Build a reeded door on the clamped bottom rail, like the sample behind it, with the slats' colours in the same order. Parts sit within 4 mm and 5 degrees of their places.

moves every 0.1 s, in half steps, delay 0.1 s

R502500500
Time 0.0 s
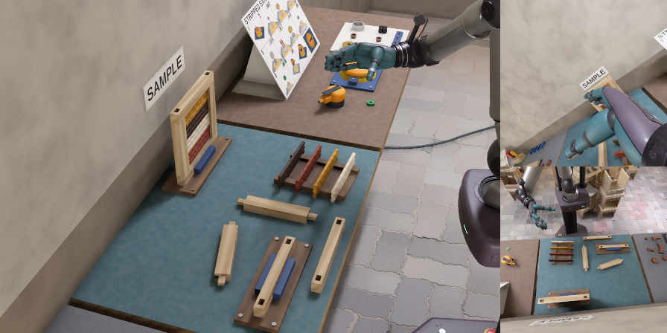C536 R557701622438511422421489561096t515488623i521606624m504606625r487607622l472604602e630645583

B498497494
B492489480
B485479462
B479472448
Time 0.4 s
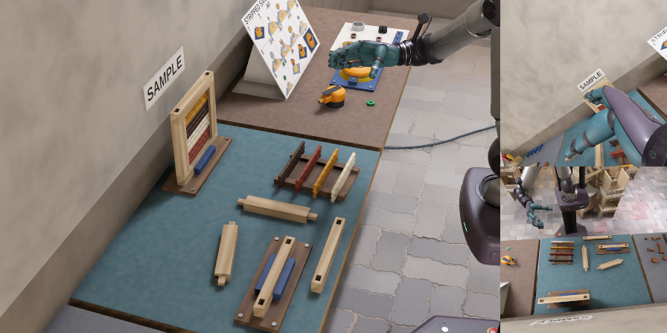C536 R561701629435511425424489564096t515488623i521606624m504606625r487607622l472604602e632645585

B476469442
B477470444
B481475453
B487484468
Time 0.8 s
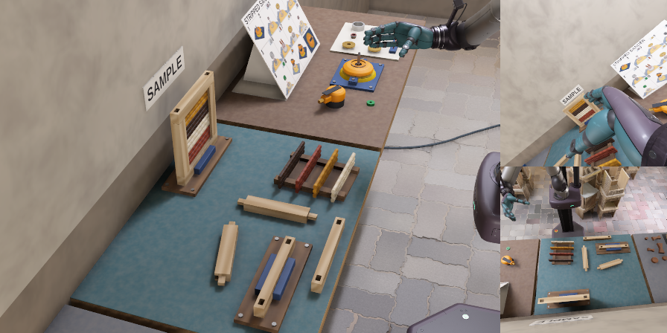C536 R586701657423511437436489576096t515488623i521606624m504606625r487607622l472604602e647645601

B495494486
hold
hold
hold
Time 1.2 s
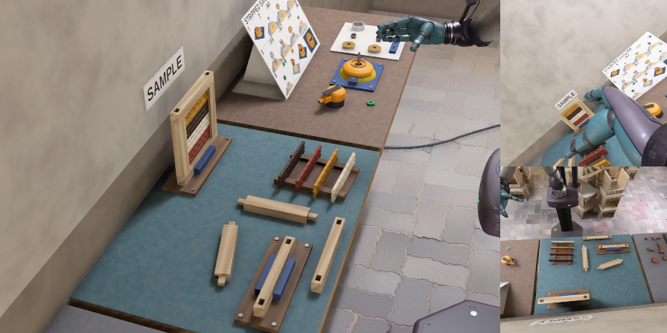C536 R592701662421511440439489578096t515488623i521606624m504606625r487607622l472604602e653645606

hold
hold
R502498499
hold
hold
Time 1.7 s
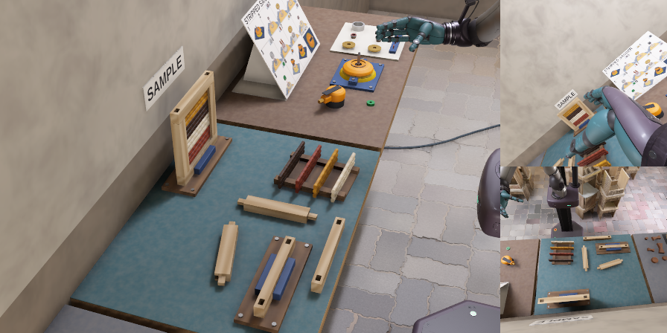C536 R592701662421511440439489578096t515488623i521606624m504606625r487607622l472604602e653645606

Rm500499500
R502500499i498500500m500485500r500492501l500499501
Ri496500500m500453485r500462496l502480507
Ri495500500m501445465r502437471l505448498
Rm502459453r502447450l507438471
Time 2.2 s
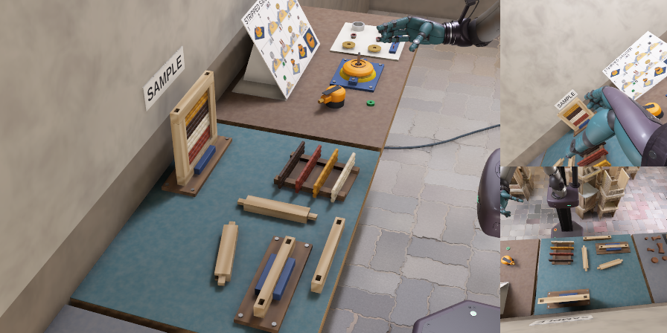C536 R592701662421511440439489578086t515488623i518605624m504572618r487580621l473591608e653645606

Ri498500500m502483465r502474452l505459452
Rm501495483r501496473l502487464
Rl500500483
Rr500501497
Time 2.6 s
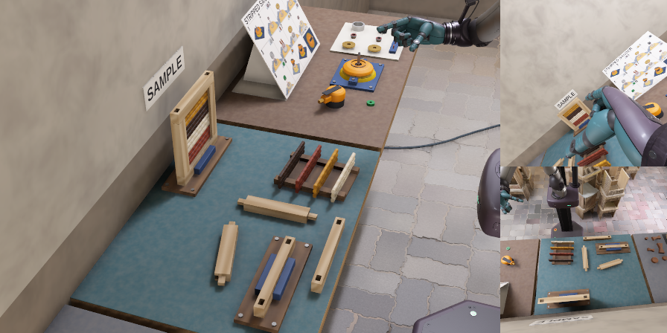C536 R592701663421511440439489578072t515488623i515605624m506543575r490540567l478538563e653645606

R489504490502498499500t500511501i500489501r500500499l500501497
R469516470506494495500
R443528449512490492500t500514501i500487501
R422538430515488489500t500512500i500488500
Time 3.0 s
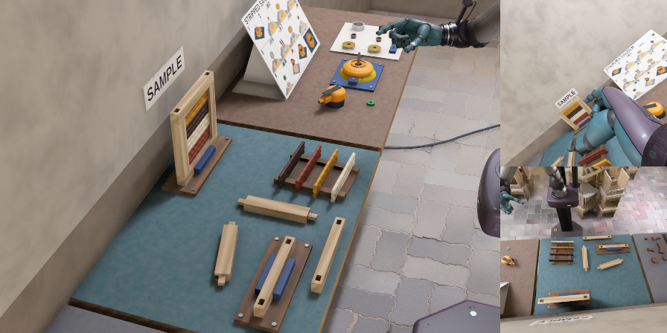C536 R588703659423514438436488576054t515500624i516593625m506543575r490540566l478539560e653645605

R409544418516484488500t500506500i500494500
R402548413518484487500t500506500i500495500
R402550411518484487500t500505500i500496500m500500499r500500499l501500499
R402550411520484486500t500511500i500489500m500500497r500500498l501500498
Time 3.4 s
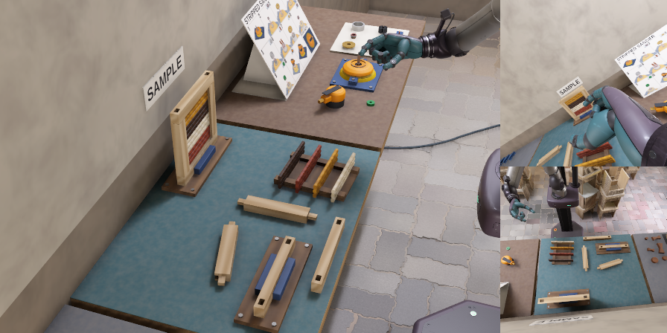C536 R573712645430525433429486569040t515509624i516585625m506543575r490540566l478539560e650644603

R402548411520484486500t500502500i500496500m500500499r500500499l501500500
R400548412520482486500t500498500i500503500m500500501r500500501
R400548412518482487500l500500501
R400548412518484487500
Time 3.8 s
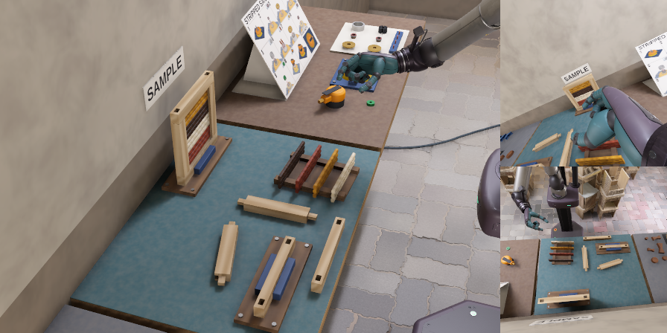C536 R558719633438536431422484561037t515511625i515582625m506543574r490540566l479539560e647645602

R402550411520484486500
R401550409520484486500
R401550409520484486500
R401548409518484487500
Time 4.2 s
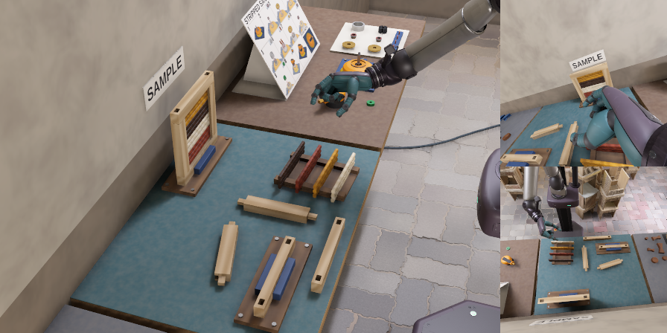C536 R542728618448548430416485551039t515510624i515584625m506543574r490540566l479539560e640647603

R402548411518484487500
R401548409518484487500
R401548409520484486500
R401548409520484486500
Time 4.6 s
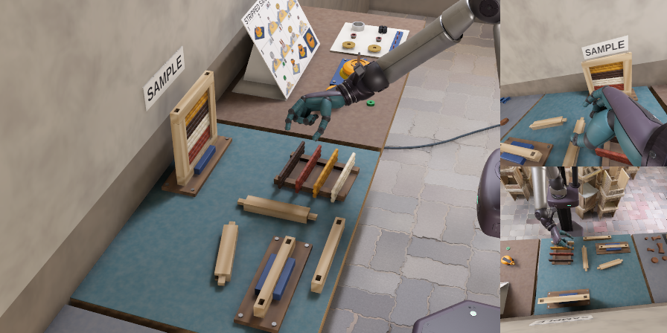C536 R526737604459559431410486541039t515510624i515584625m506543574r490540566l479539560e630650603

R402548411519484489500
R402548411519484489500
R402550411519484489500
R401550409518484487500
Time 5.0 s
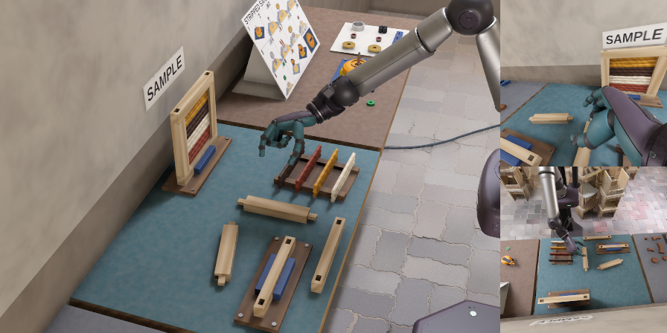C536 R507747587472570435405490530039t515510624i515584625m506543574r490540566l479539560e614658600

R401552409520484486500e412562448
R403552408521484488500e412570433
R405556409519484489500e413578421
R410560410519484489500
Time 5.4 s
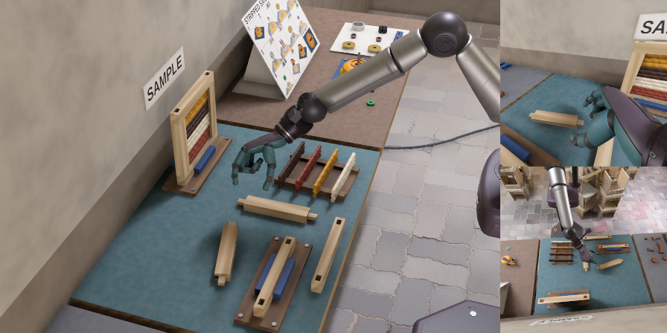C536 R493755574483578440402494521039t515510624i515584625m506543574r490540566l479539560e604666594

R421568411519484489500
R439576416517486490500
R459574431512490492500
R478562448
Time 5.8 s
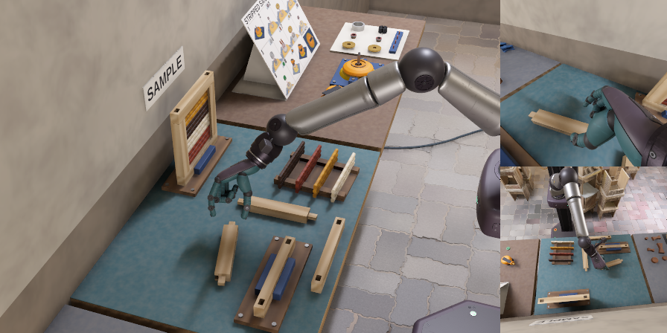C536 R481767560493585447401499511039t515510624i515584625m506543574r490540566l479539560e591680581

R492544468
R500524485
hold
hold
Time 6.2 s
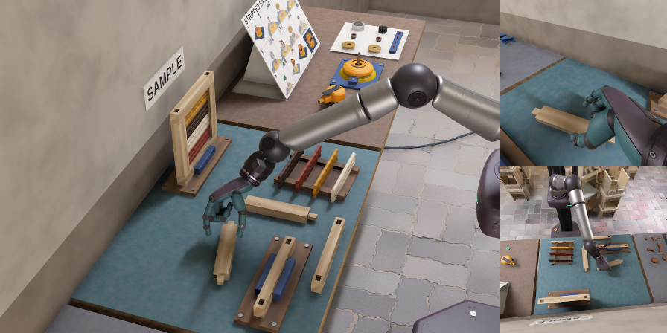C536 R479774555495585448400500510039t515510624i515584625m506543574r490540566l479539560e587688577

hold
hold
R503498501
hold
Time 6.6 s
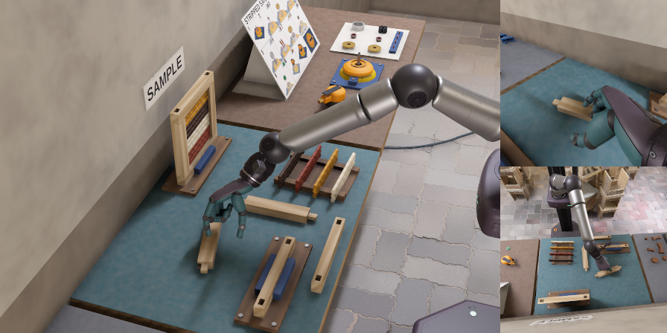C536 R479774555495585448400500510039t515510624i515584625m506543574r490540566l479539560e586688577

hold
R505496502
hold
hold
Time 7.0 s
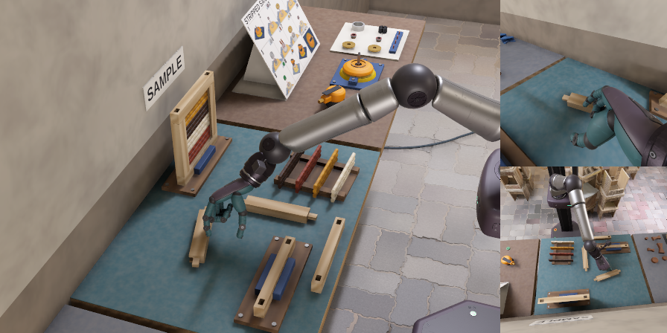C536 R479774555495585448400500510039t515510624i515584625m506543574r490540566l479539560e586688577

R503496501
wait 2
R487484515
R472468530
R448458555500498500500
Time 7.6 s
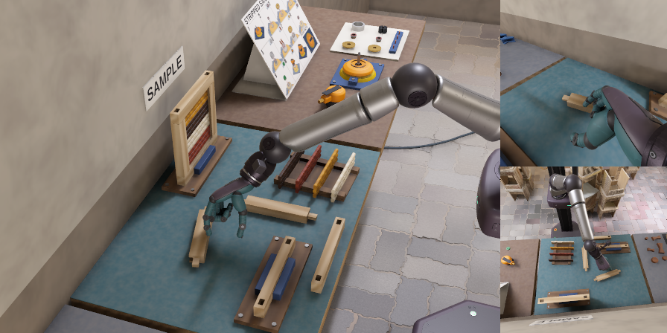C536 R479773555495585448400500510039t515510624i515584625m506543574r490540566l479539560e587688577

R434458566
R434482568
R448508555500498500500
R469530534
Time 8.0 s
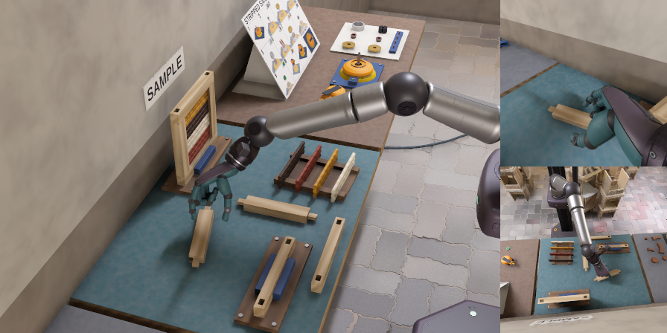C536 R468768566496586448400500509039t515510624i515584625m506543574r490540566l479539560e581700582

R488536517
R499528507
hold
R503504501
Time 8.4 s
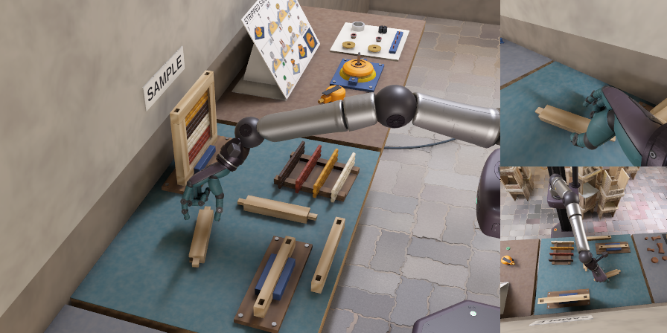C536 R465773569496586448400500508039t515510624i515584625m506543574r490540566l479539560e579706584

hold
hold
hold
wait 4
R502518490t500506500i500495500
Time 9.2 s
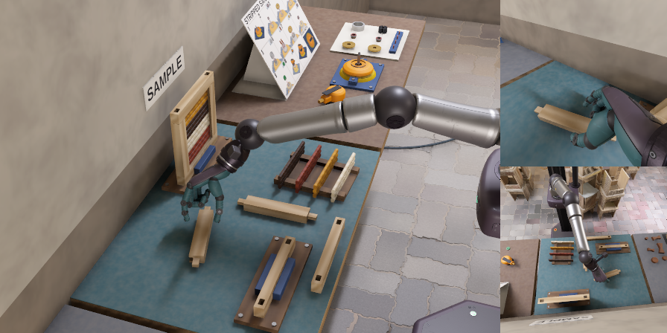C536 R465774569496586448400500508039t515510624i515584625m506543574r490540566l479539560e579706584

R502536481503500501500
R502546475i500495500
R501540478t500504500i500495500
R501528484t500503500i500495500
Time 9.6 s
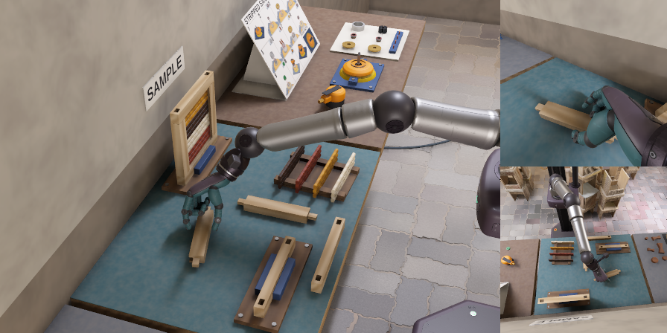C536 R464779566496586449400500508031t515515625i516579625m506543574r490540566l479539560e578708583

R502518490t500503500i500495500
R502506495t500504500i499495500
Rt500504500i499495500
Rt500504500i500495500
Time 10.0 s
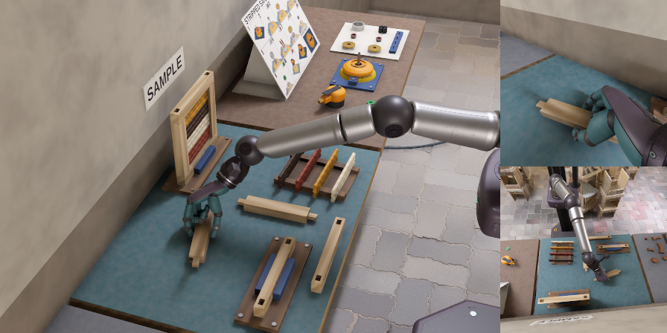C536 R464783564496586449400500508024t515519625i515573625m506543574r490540566l479539560e578711582

Rt500505500i500495500
Rt500505500i500495500
Rt500500499i500495500
Rt501511497i502488497m500500499r500500499l500500499
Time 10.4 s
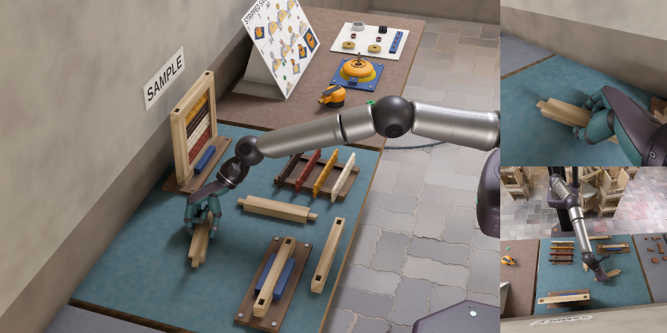C536 R464783564496586449400500508019t515522625i515569626m506543574r490540566l479539560e578711582

Rt502524493i504476492m500500497r500500497l500500497
Rt503535488i505469486l501500497
Rm500500497r500500497
Rl502499496
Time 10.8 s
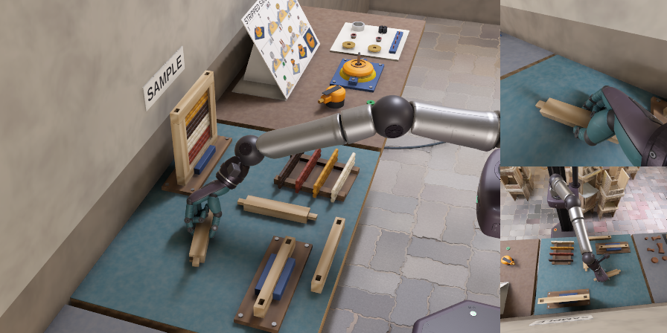C536 R464782564496586450400500508016t515523624i517564625m506543572r490540564l479539557e578711582

R503500501498500501500t503535487i503473488l501498496
Rl500498496
hold
Rl501500500
Rl501501501
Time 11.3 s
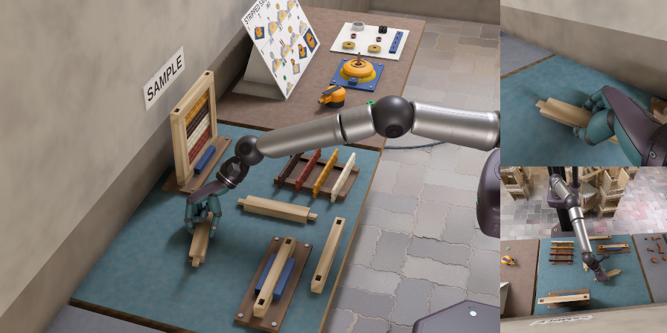C536 R464783564496586450400500508016t516523624i517564625m506543570r490540562l480538553e578711582

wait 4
R504486500
R504472498
R504456498504496505500
R505442497510492508500l500500501e509464487
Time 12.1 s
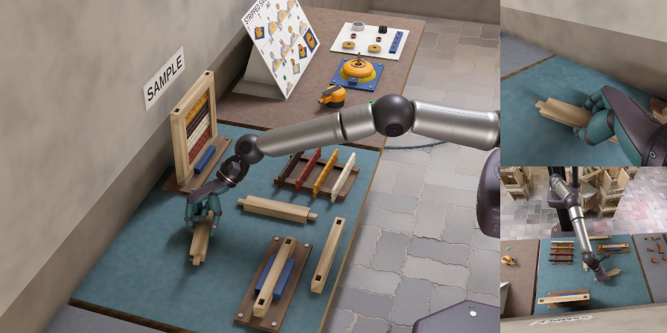C536 R464781564496586449400500508015t515524624i517565625m506543570r490540562l480538554e578710582

R514436496520484515500e517446479
R523434492526480519500
R533436491532476521500
R541438488534476522500
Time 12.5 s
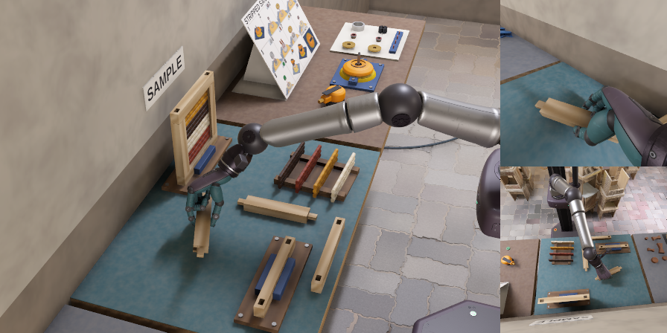C536 R467770563492592461401490497015t515524624i517565625m506543570r490540562l479538554e582698578

R548442484534474522500
R552446485534474522500
R554448484534474522500
R556450483535474523500
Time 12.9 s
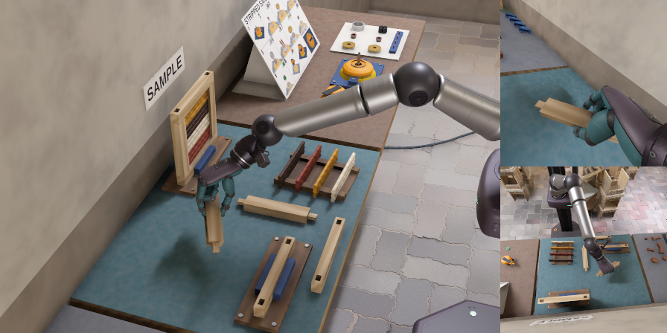C536 R474762561484596478404480480015t515524624i517565625m506543570r490540562l479538554e589683577

R556450483535476523500
R558452482534476522500
R556452483536474521500
R556452483536474521500
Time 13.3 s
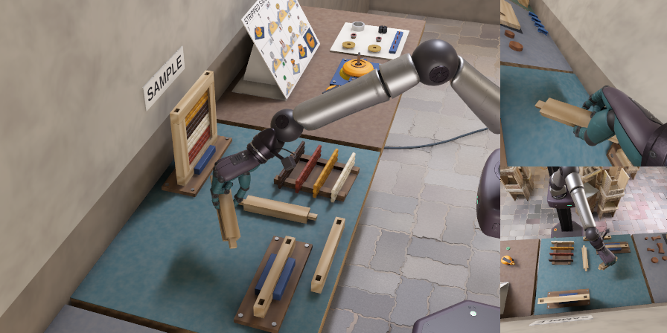C536 R482754559474596494411473462015t515524624i517564625m506543570r490540562l479538554e598671578

R554450484534474522500
R554450484534474522500
R554452484534474522500
R555454486534474522500
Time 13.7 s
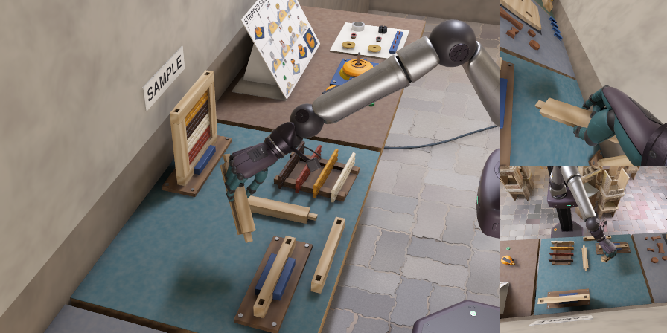C536 R490746556462592508422472444015t515524624i517564625m506543570r490540562l479538554e607662582

R557454485534476522500
R557456485535476523500
R559458484535474523500
R561462485534474522500
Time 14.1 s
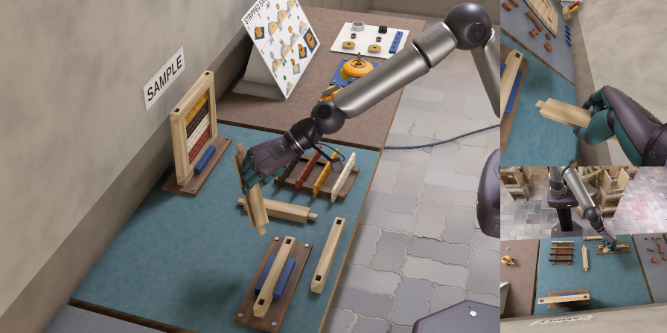C536 R497740554450585518432475431015t515524624i517564625m506543570r490540562l479538554e613658586

R563466484534474522500
R567472482534474522500e540484552
R569480482534474522500e535488552
R569490483534474522500e531492547
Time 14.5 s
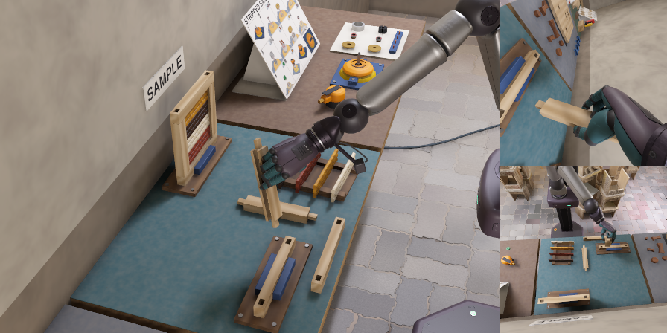C536 R508734551435572526448483416015t515524624i517565625m506543570r490540562l479538554e622653597

R568506484534474522500e520498544
R561522485532476522500e505506540
R546540490530476521500
R532550492526480519500
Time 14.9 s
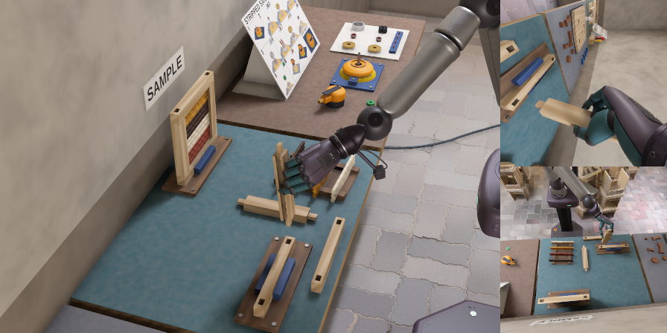C536 R517735549425559529460493409015t515524624i517565625m506543570r490540562l479538554e624653602

R518552496519486513500
R510548498
R506534499
hold
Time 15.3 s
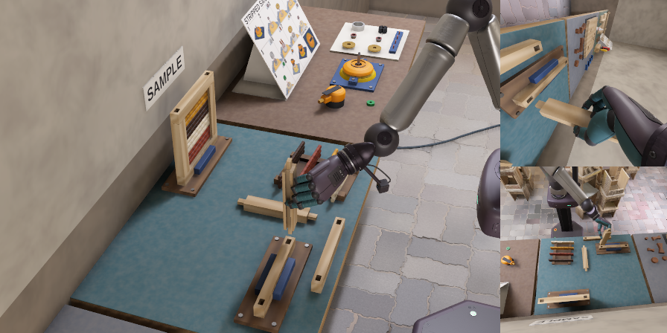C536 R519744548419551528467501405015t515524624i517565625m506543570r490540562l479538554e618658607

hold
hold
hold
R502500499497504503500
R500502496498510505500
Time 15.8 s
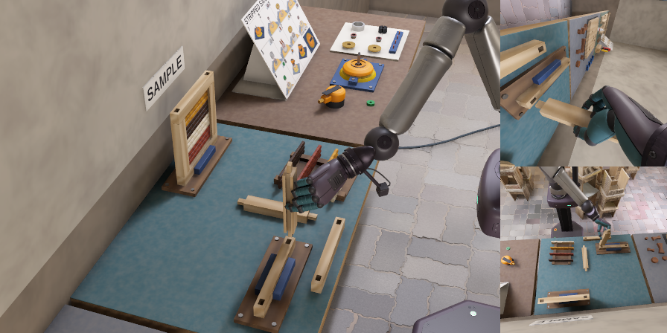C536 R519745548419551528467501405015t515524624i517565625m506543570r490540562l479538554e617659608

R500504496498510505500
R501506497
R502510499499504503500
R503512501
